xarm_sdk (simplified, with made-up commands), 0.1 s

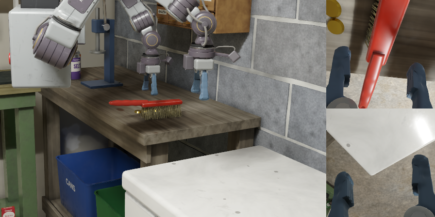R 407 -289 204, 0 0 -100, 0 -100 0, 72. L 357 189 104, 0 -1 -100, 23 -97 1, 69. Base. Camera 60 -1528 494, 19 95 -25, 98 -19 3
right.set_servo_cartesian([406.7, -288.7, 204.0, -180.0, 0.0, 0.0])
right.set_gripper_position(850)
left.set_servo_cartesian([356.7, 188.5, 104.0, 179.7, 0.0, 13.1])
left.set_gripper_position(815)
base.move(0.0, 0.0, 0.0)

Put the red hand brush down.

right.set_servo_cartesian([406.7, -288.7, 204.1, -180.0, 0.0, 0.0])
left.set_servo_cartesian([357.1, 188.9, 132.7, 179.7, 0.1, 13.1])
left.set_gripper_position(850)
base.move(-0.1, 0.1, 0.0)
